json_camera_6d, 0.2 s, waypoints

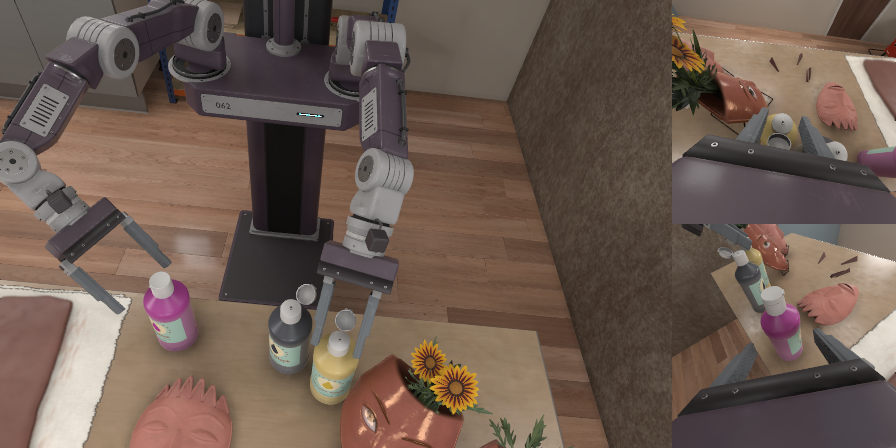R -331 100 803, 63 73 27, -49 64 -59, 98. L 3 178 715, -26 96 8, -96 -27 11, 54. Camera 836, 9 -64 -76
{"right": {"position": [-0.331, 0.100, 0.803], "rotation": [0.605, -0.242, -0.758, -0.488, 0.640, -0.593], "gripper": 0.098}, "left": {"position": [0.003, 0.178, 0.715], "rotation": [-0.132, 0.047, -0.990, -0.957, -0.267, 0.115], "gripper": 0.054}}

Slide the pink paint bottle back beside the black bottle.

{"right": {"position": [-0.305, 0.127, 0.814], "rotation": [0.605, -0.242, -0.758, -0.487, 0.642, -0.593], "gripper": 0.098}, "left": {"position": [0.007, 0.155, 0.701], "rotation": [-0.131, 0.046, -0.990, -0.957, -0.268, 0.114], "gripper": 0.054}}
